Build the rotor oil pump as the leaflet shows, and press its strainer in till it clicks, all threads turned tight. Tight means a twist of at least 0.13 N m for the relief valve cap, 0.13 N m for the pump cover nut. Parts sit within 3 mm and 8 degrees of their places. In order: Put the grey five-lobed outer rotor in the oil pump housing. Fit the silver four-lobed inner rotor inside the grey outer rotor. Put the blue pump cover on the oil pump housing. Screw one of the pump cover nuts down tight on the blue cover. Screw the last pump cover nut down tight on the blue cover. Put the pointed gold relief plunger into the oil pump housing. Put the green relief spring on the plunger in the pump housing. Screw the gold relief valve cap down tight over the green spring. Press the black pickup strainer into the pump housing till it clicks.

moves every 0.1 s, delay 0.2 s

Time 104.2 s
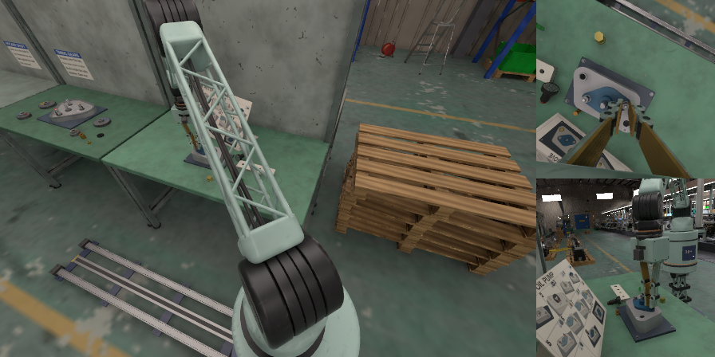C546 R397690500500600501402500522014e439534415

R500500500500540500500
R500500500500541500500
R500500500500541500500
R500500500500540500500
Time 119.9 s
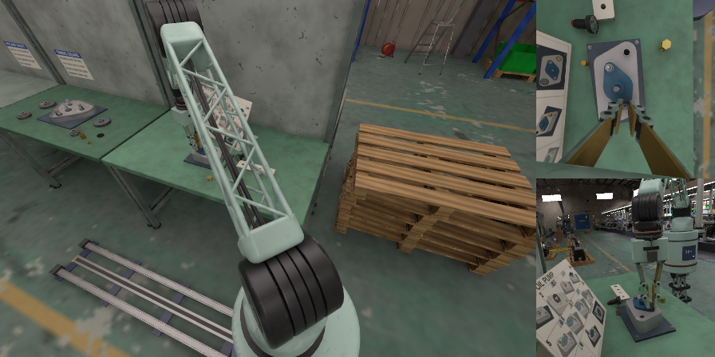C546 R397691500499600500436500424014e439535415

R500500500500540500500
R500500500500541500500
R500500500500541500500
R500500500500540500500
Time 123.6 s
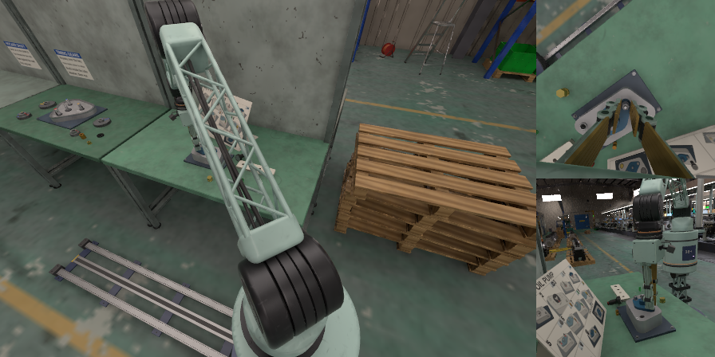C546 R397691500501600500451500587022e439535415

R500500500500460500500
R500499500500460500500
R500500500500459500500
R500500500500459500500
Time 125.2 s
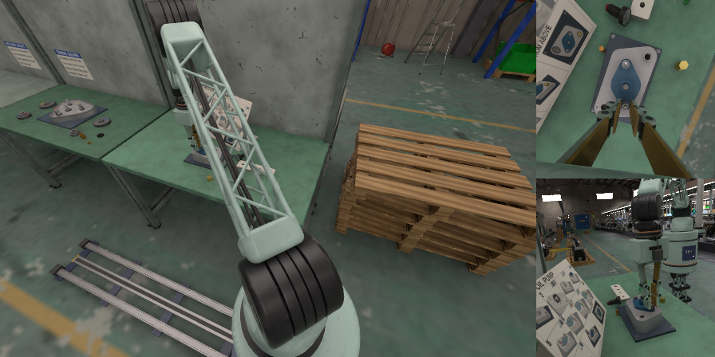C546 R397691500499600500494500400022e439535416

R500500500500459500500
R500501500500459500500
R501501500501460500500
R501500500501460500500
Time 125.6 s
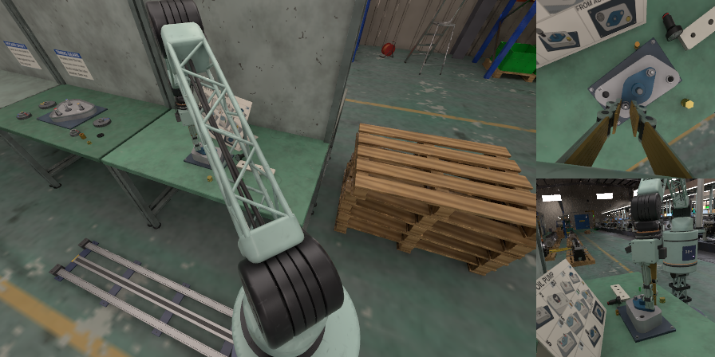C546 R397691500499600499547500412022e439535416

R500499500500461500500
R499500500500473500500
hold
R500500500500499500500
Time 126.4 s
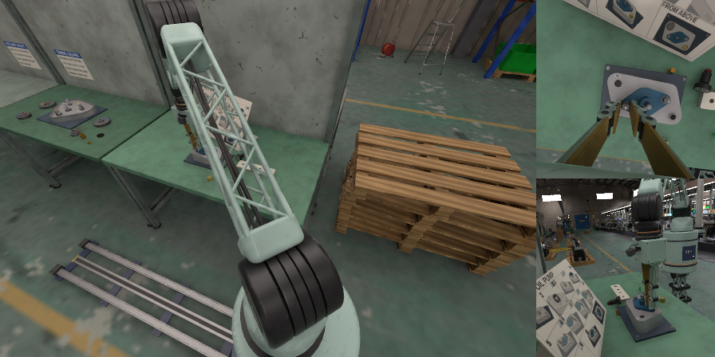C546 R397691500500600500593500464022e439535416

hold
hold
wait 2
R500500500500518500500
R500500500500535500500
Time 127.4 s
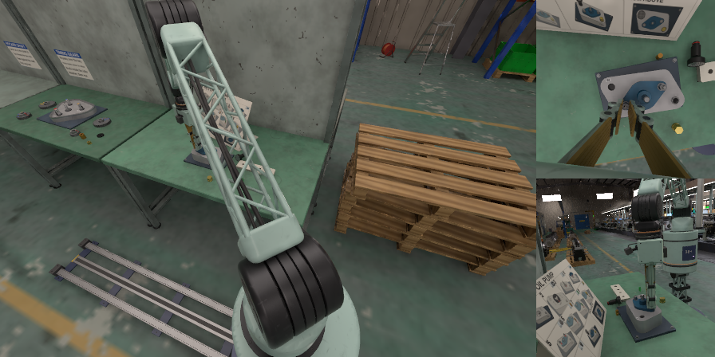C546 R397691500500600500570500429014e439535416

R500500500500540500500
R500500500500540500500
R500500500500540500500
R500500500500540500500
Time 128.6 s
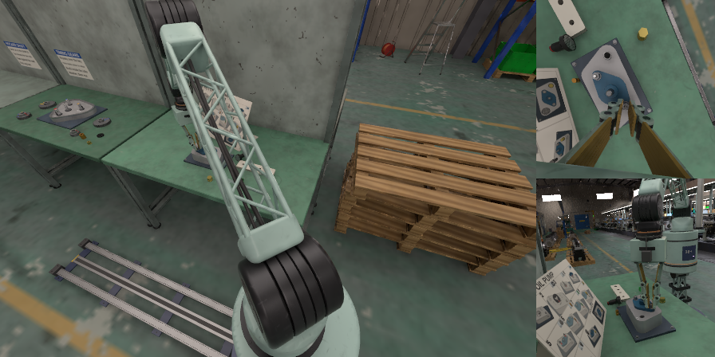C546 R397691500500600500409500459014e439535415

R500500499500540500500
R500500499500540500500
R500500499500540500500
R500500499500540500500
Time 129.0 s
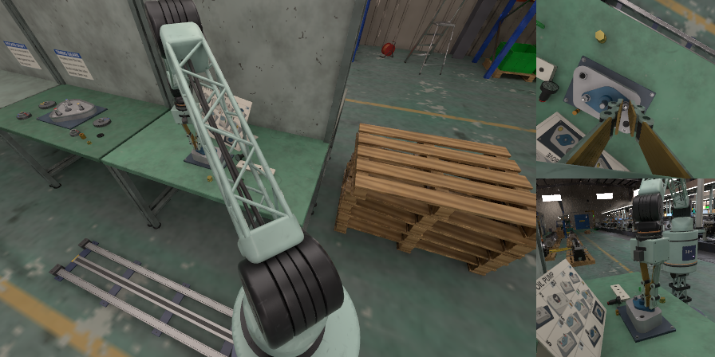C546 R397691500500600501401500512014e439535415

R500500499500540500500
R500500499500540500500
R500500500500540500500
R500500500500540500500
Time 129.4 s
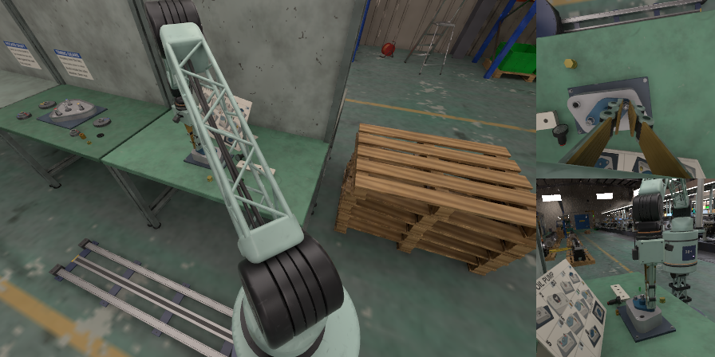C546 R397691500501600500432500573014e439535415

R500500500500540500500
R499500500500540500500
R499500500500540500500
R500500500501538500500
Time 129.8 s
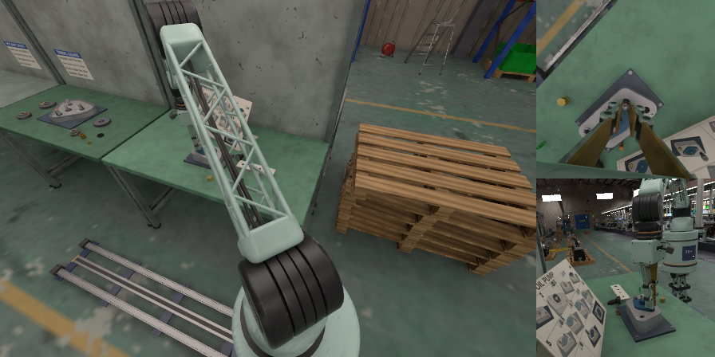C546 R397691500501600500479500598014e439536416

R500500500501524501500
R500500500500509500500
hold
hold
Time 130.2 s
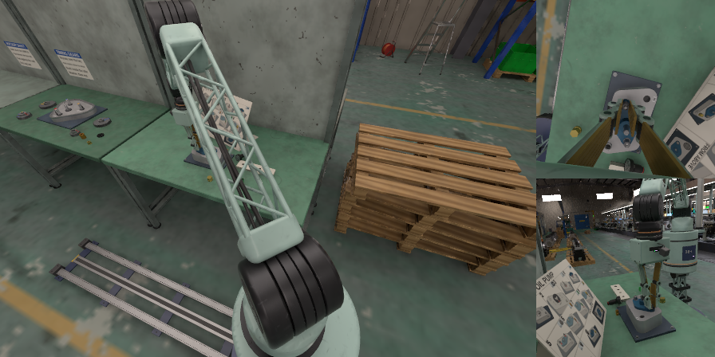C546 R397691500501600501527499596015e439535415

R500500500500501501510
R500500500500501501507
hold
hold
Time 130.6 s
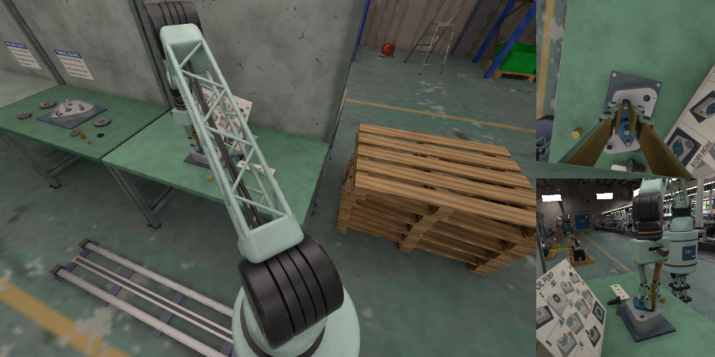C546 R397691500501600500529500596017e439536416

hold
hold
R500492500
R502483500501500501503
R509473502502501505500
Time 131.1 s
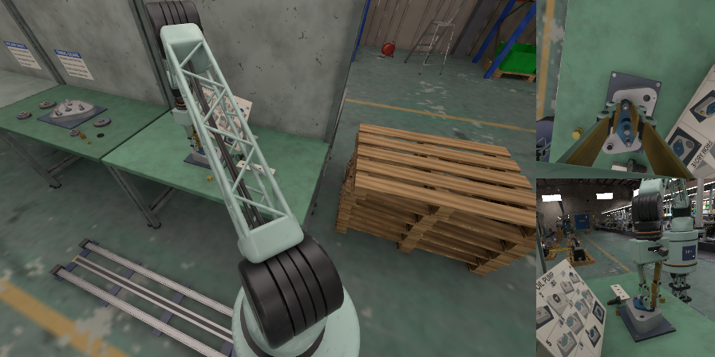C546 R397691500500600500530500596022e439536416

R518469505503501510505
R528475508504502515500
R535484510504502518500
R537493511505502518500
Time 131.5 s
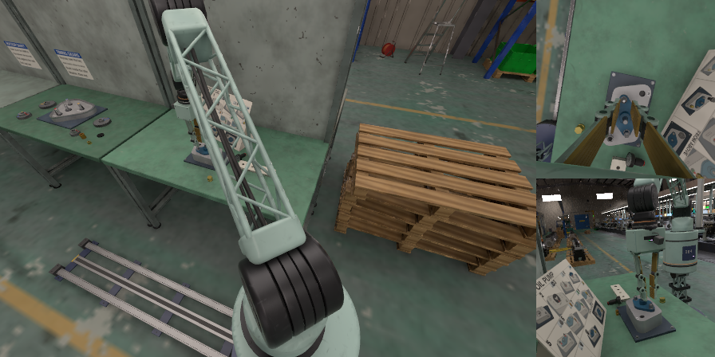C546 R400681501493600503530499595027e445525413

R534497511505502517500
R530501509504502515504
R528505509504502513500
R526508508504502513500
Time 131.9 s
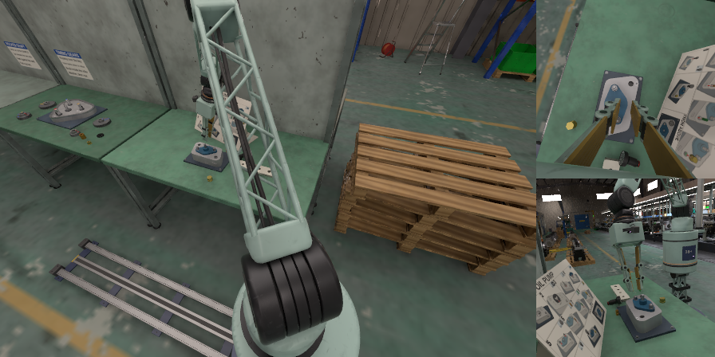C546 R415677505469594512534499594027e466515414

R525511507504502513500
R524515507505502513500
R522519507505502514500
R521523507505502514500
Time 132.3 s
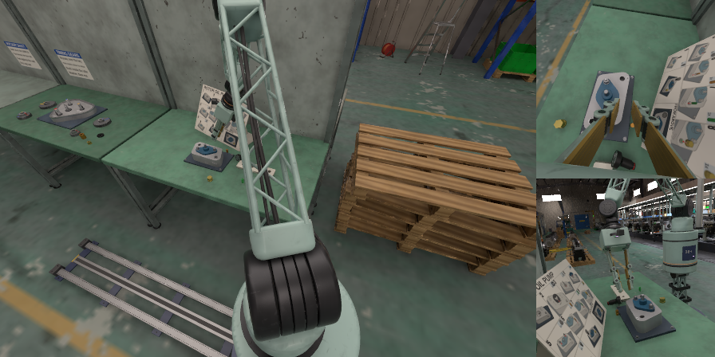C546 R428681509451585520537500593031e484518420

R519527506506501514500
R515527504505501512500
R511523504503501507500
R505515502502501503500
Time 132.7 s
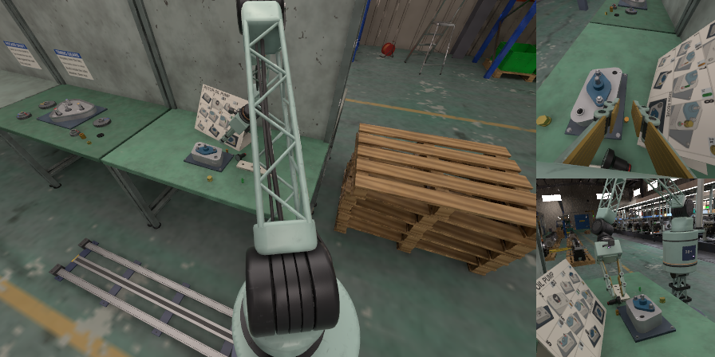C546 R435689511437573526539500592031e494527427

R502507500
hold
hold
hold
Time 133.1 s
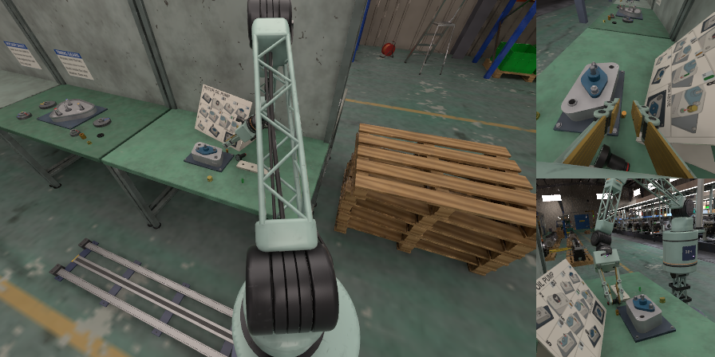C546 R439697512433568530540500592031e498535431

hold
R499506501
R497512501500500501500
R496518501
R496519502500500501500
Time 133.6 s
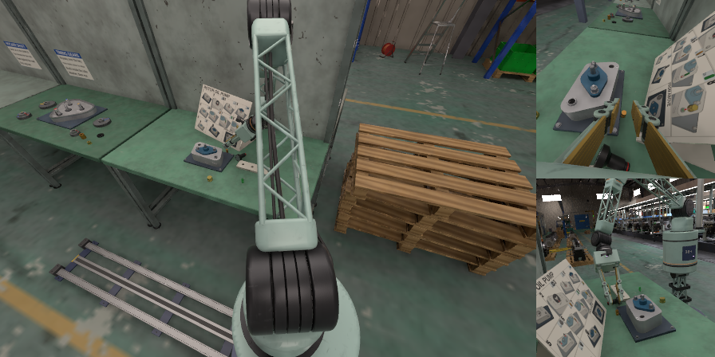C546 R439697512433568529540500592031e498536431

R496515502
R497511501
R499504500
hold
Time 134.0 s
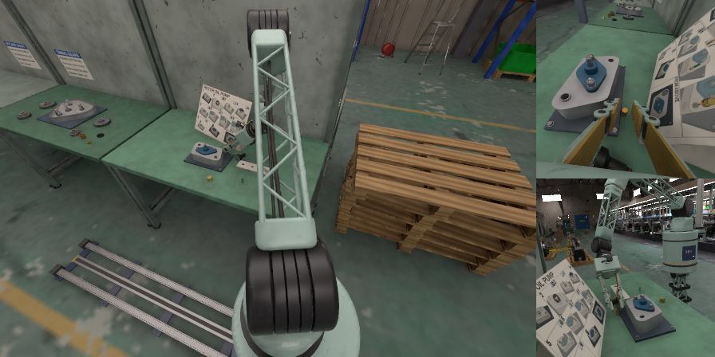C546 R437705513432568529540501592031e497543434

hold
R500501500500500500469
hold
hold
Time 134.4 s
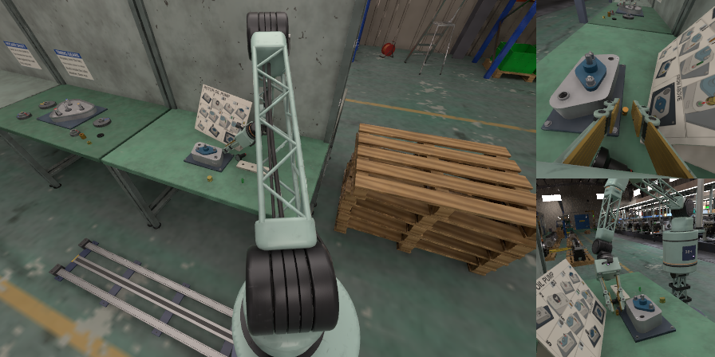C546 R436706513432567529540500592031e497544435

R500500501
hold
hold
hold
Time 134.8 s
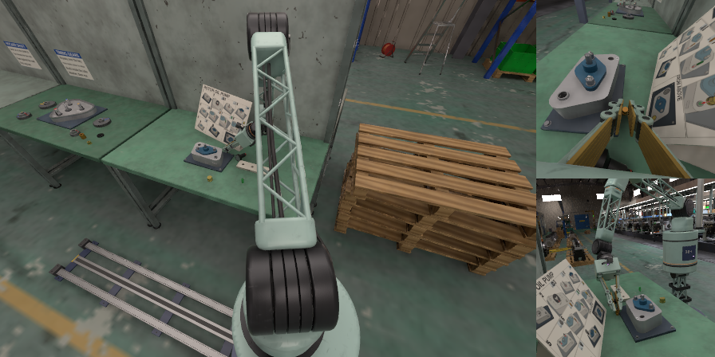C546 R436706513432567529540501592012e497544435

hold
R500493500
R500484499
R500473498501503501500
R499466496502506502500
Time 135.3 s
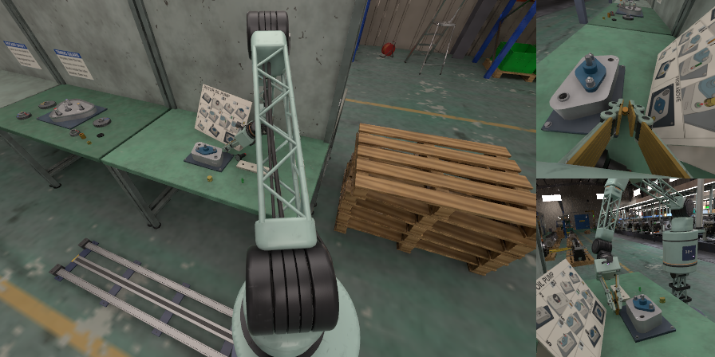C546 R436704513432567529540500592012e497543434

R496459490503509503500
R493457483502511503500
R489467470500511502500
R485480460499510501500
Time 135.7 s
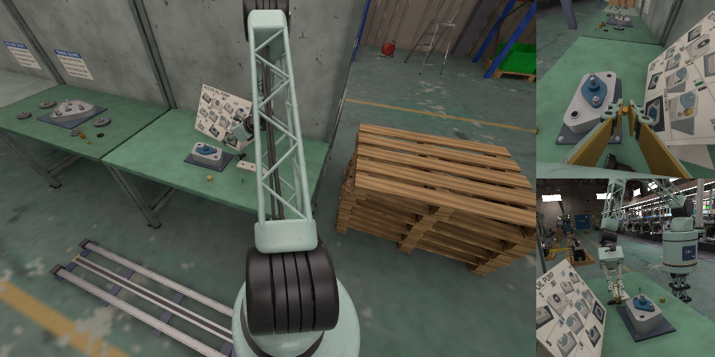C546 R436688510434564540550499586012e496530428

R483491455498510500500
R483500455497508498500
R486510463497505497500
R490517473497503497500
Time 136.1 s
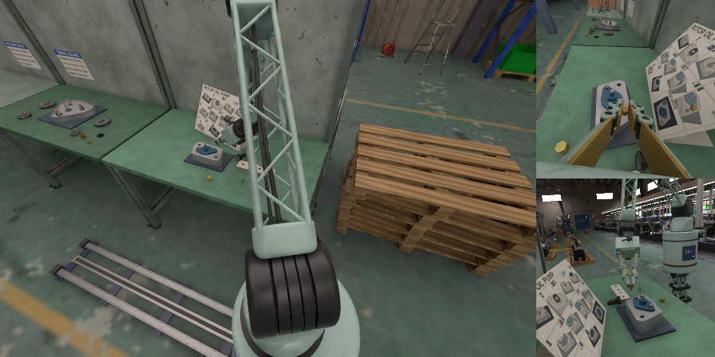C546 R429680491442564550565499576012e483512417

R494518486497501499500
R497514495498500500500
hold
R500502500499500500500
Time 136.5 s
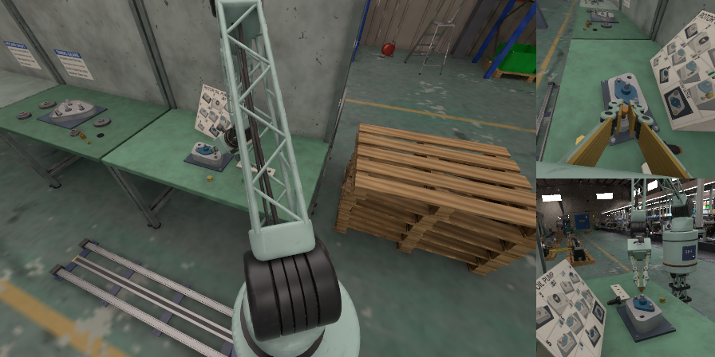C546 R426686483445567551568500573012e478514417

hold
hold
R499503501500500499500
R499506501
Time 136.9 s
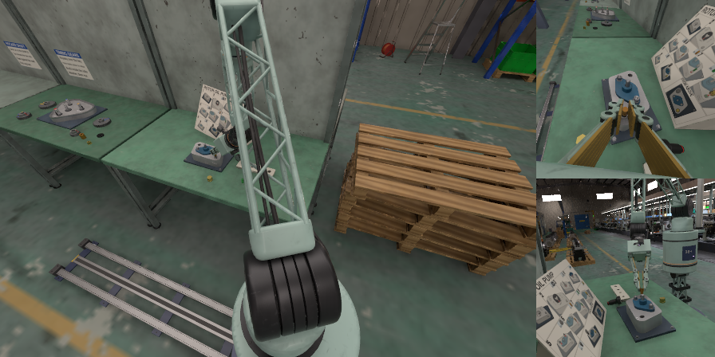C546 R426688483445567550568501574012e477515417

R500508501
R501508500
R500508500
R500508500
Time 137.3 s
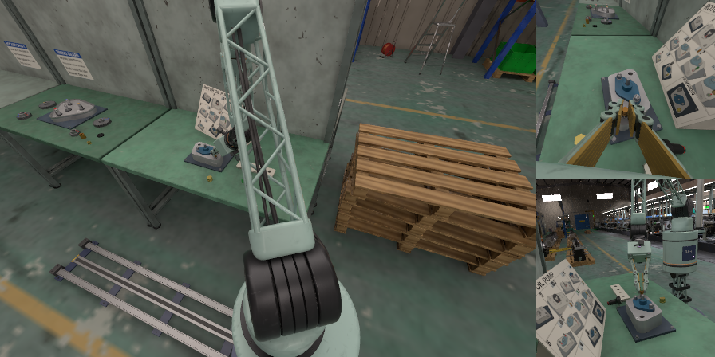C546 R426690484446568550568500574012e477517418

R500505500
hold
hold
R500501500499500499511
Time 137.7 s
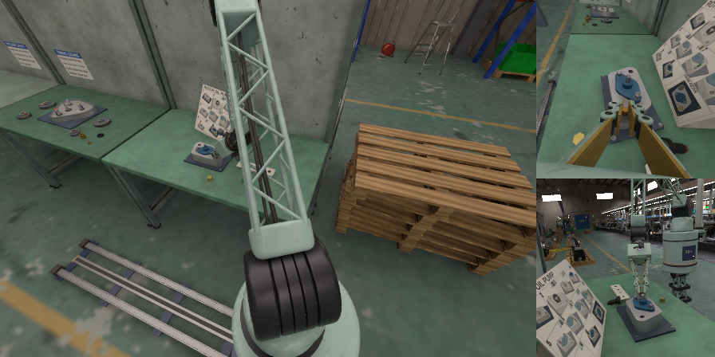C546 R426692484446568550568500574012e476519420

hold
R500501500500500500500
hold
hold
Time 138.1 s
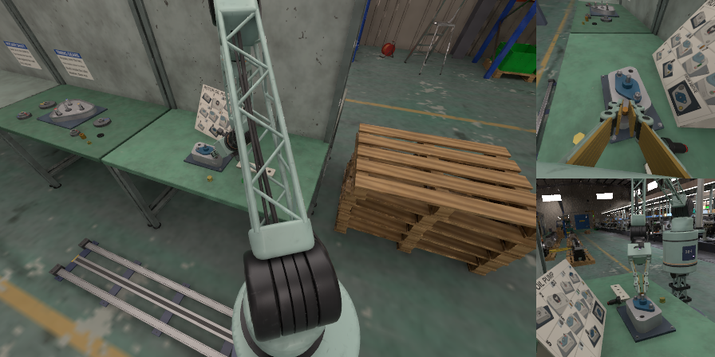C546 R426692484446568549568500574018e476518419

hold
hold
hold
hold
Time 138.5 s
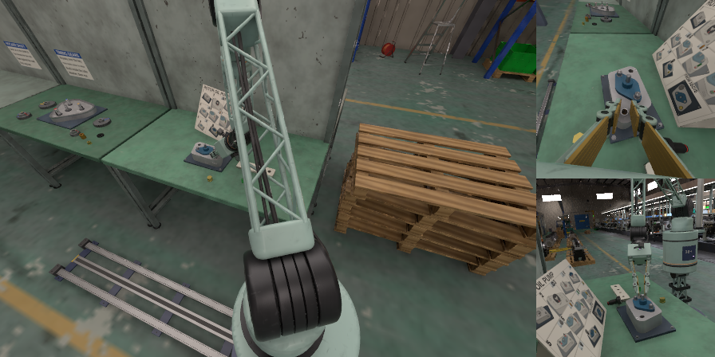C546 R426693483446568550568500574023e476519420

R505498496
R511496490500500500503
R519493483500501500500
R525493478499502499506
R531494473499503499500
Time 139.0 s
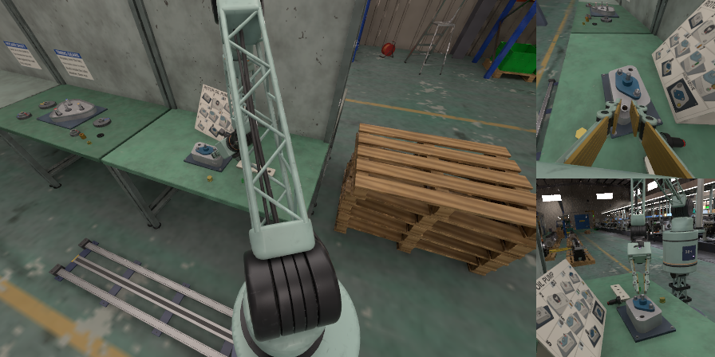C546 R429691481446568550568500573023e478518419

R536496469499503499500
R539499467498504499500
R539501466498504499500
R537505467498503498500
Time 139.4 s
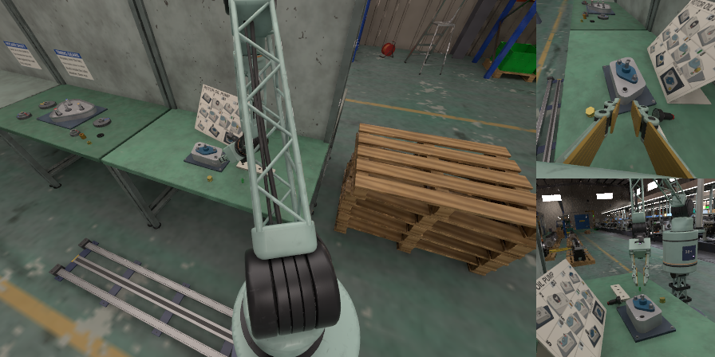C546 R443689468450569552572500570029e485513417

R536510469498503498503
R531513474498503499500
R524514480
R516513486499501499500
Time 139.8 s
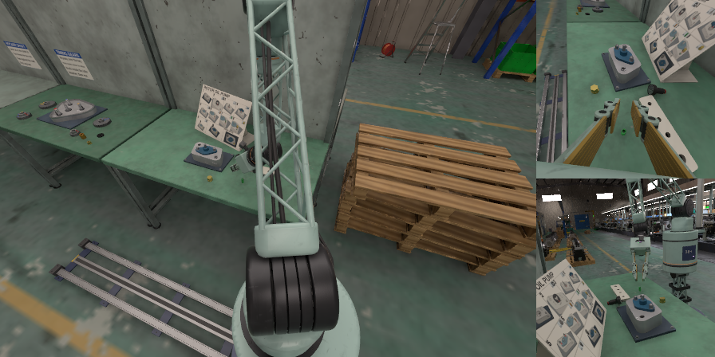C546 R459691454454571553575499566032e496513419

R509509491
R504505496
hold
R500500500499500500500
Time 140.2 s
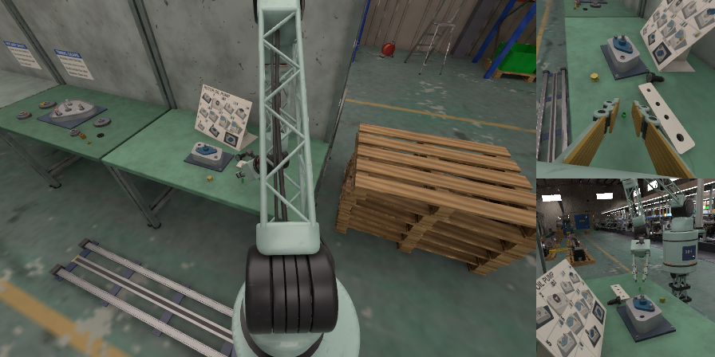C546 R466696448455572554576499565032e503518423

hold
hold
R499507501
R498514502
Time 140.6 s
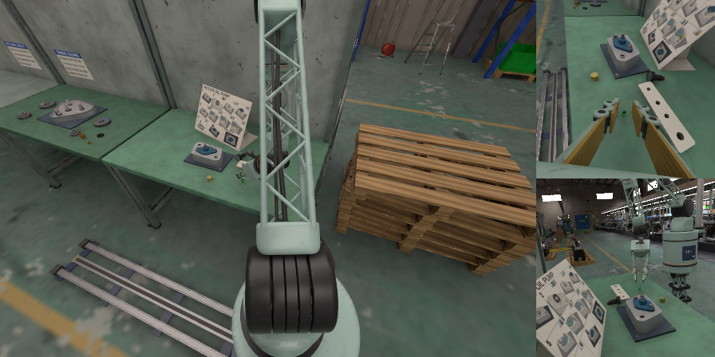C546 R466696448455572553576500565032e503518422

R497518504
R497518503
R498516503
R499511503
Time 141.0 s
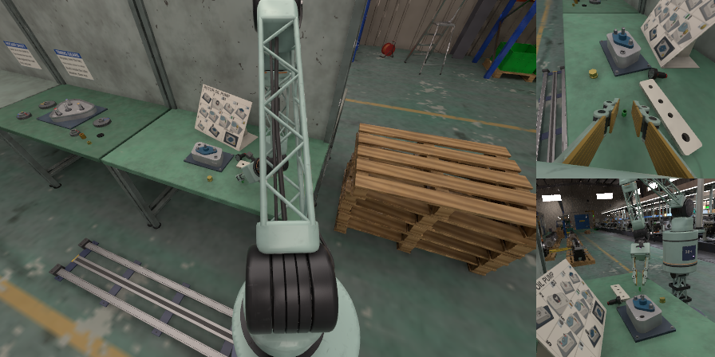C546 R465702449455572553576500565032e503524426

R500505501
R500501500
hold
R500500499500500500468
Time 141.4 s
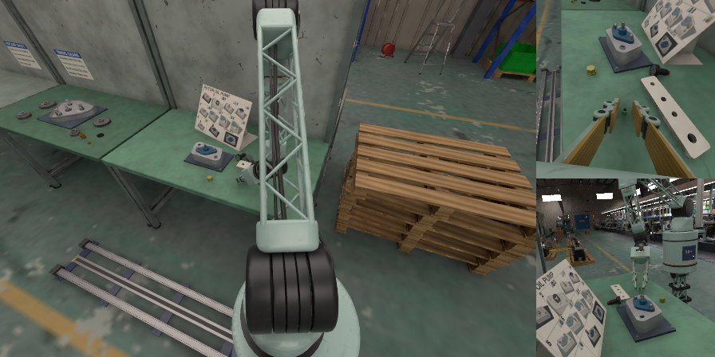C546 R464706450455572553576500565032e502529428

R500500500
hold
hold
hold
hold
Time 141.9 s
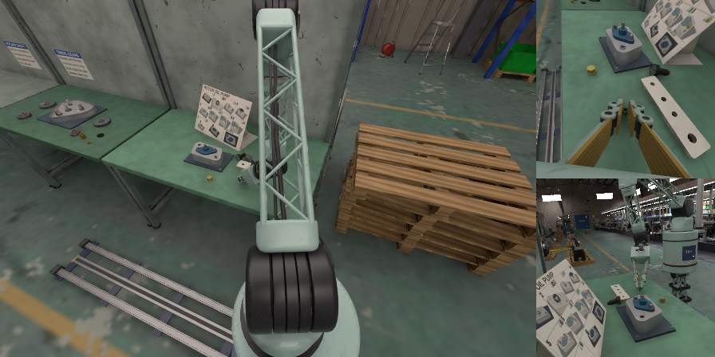C546 R464706450455572553576500565012e502529428

hold
hold
R500493500
R499485501
R493477505
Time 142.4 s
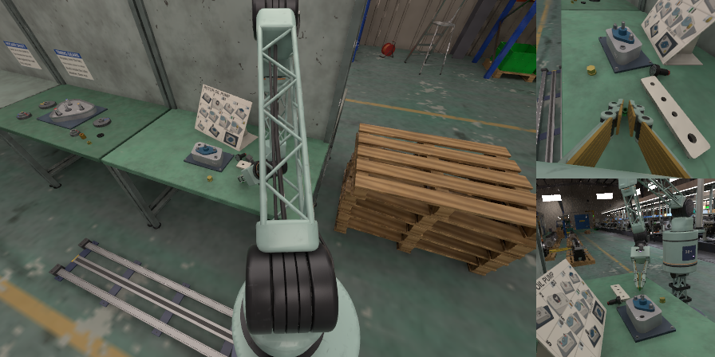C546 R464706450455572553576500565012e502529428

R486473512500499500500
R477471520500497499500
R470473525500497500500
R465478529500497500500
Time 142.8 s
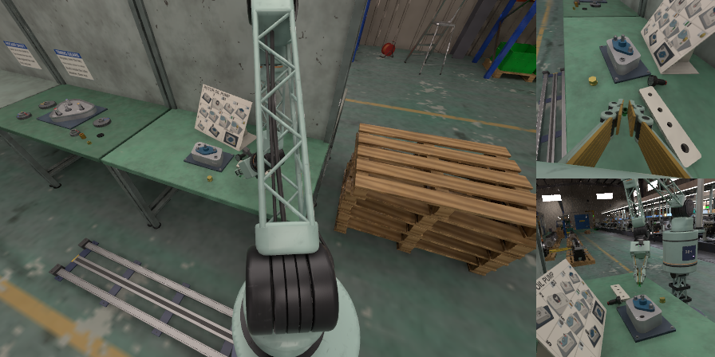C546 R459694455454572552575500566012e497515420

R464481531500496500500
R463482532500496500500
R463483532501497500500
R463487531501497501500
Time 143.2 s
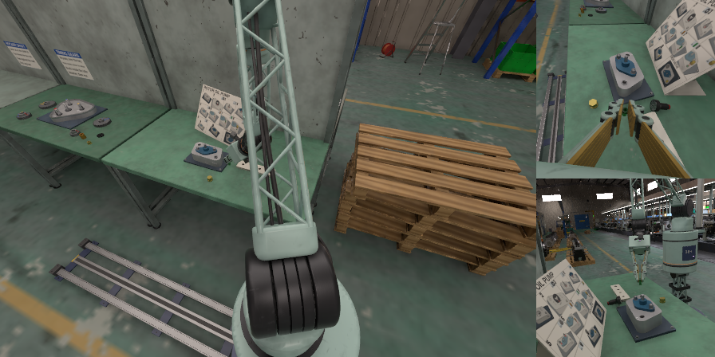C546 R445686467452573549572500570012e488508414

R465492530501497501500
R472503525501498501500
R479513517
R489516509502500501500
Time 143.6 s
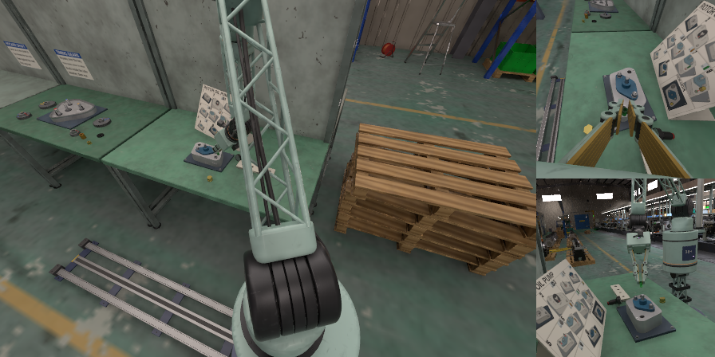C546 R430681480450573546568500573012e479505411

R497514502
R501508499
hold
hold
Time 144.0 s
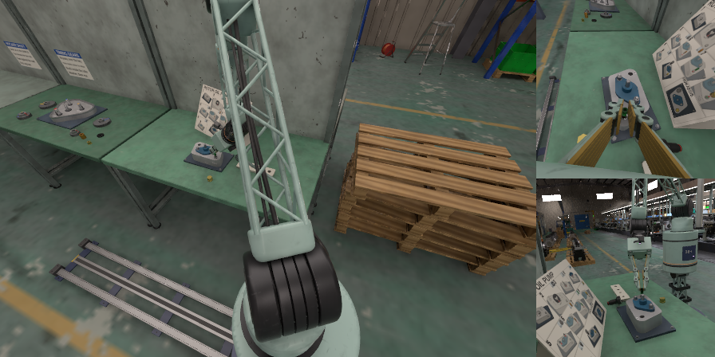C546 R425687484449572547568500573012e475511415

hold
R500504500
R500507499
R500509500
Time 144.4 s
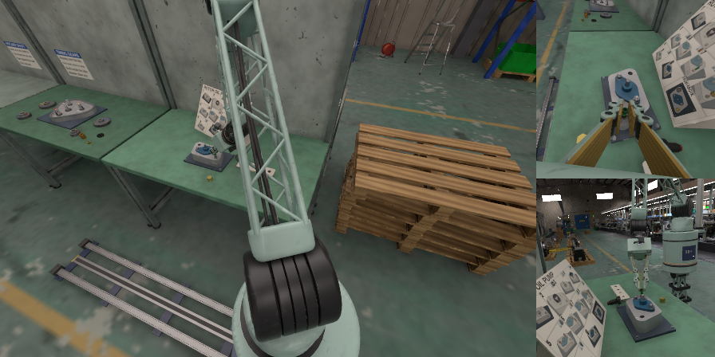C546 R425687484449572547568500573012e475512415

R500508500
R501507500
R500506500
R500504500
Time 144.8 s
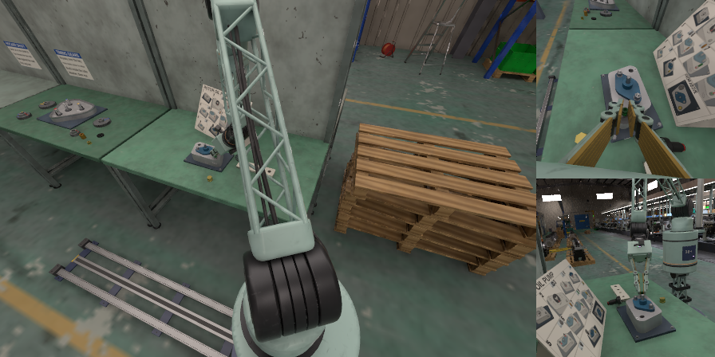C546 R425691484449572547568500573012e475515417

hold
hold
R500501500500500500511
hold
hold
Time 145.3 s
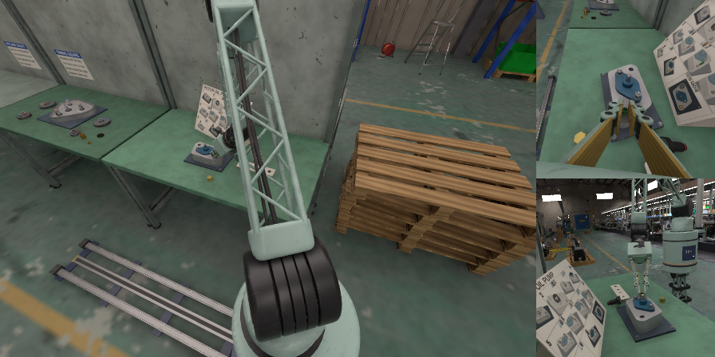C546 R426692484449572547568500573012e475516418

hold
hold
hold
hold
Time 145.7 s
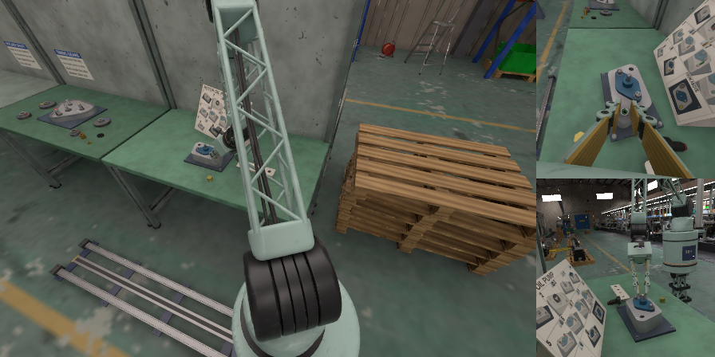C546 R426692484449572547568500573023e475517418

R500494499501496498500
R500488497503491497504
R499487493506483494500
R498491491510475491507
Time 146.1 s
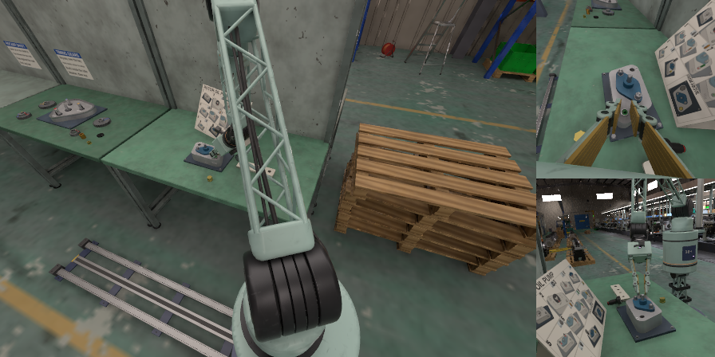C546 R426691483448572546565498576023e475516417

R498495490513468488500
R498497489514463487500
R498498489515461487500
R498499489516460488504
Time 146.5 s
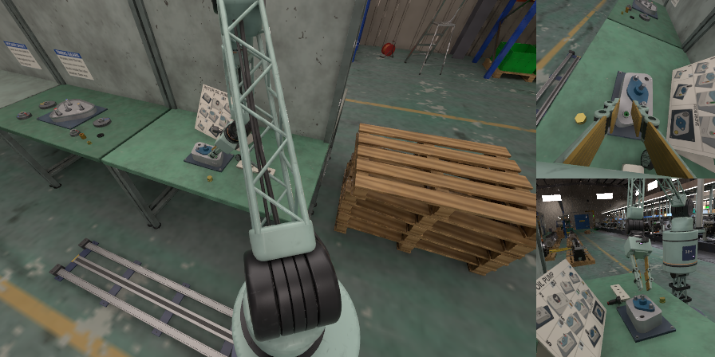C546 R425687479443574536528476593030e479512416

R497499488516460488500
R497500489517461488500
R497501489517461489500
R498501490516461489504
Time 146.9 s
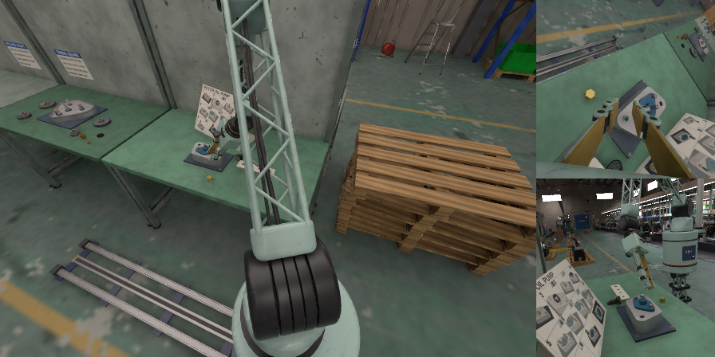C546 R423687474441578520466453582034e481511415

R497502490516461489500
R497501489516460489500
R497502490516460489500
R498503490515461489503
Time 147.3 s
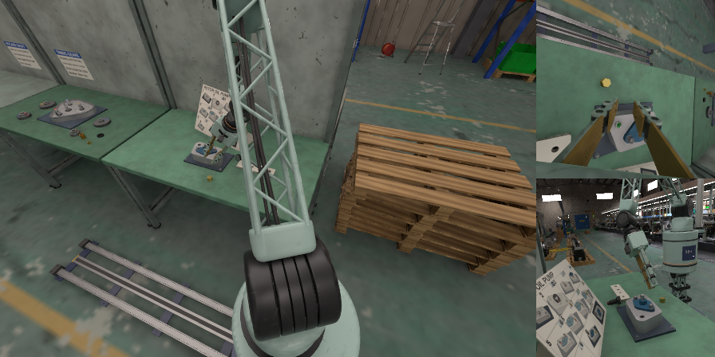C546 R422687470446584507422447532038e479510414

R497504490515460490500
R497504490514460490500
R498504490513460490500
R497504491513460490500
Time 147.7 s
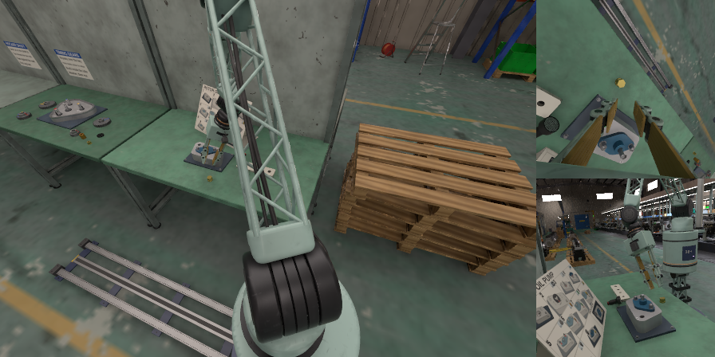C546 R421689465460592498416462460041e471508411

R498505491512460490500
R498505491511459490500
R498505492510458490500
R498506493510458491500
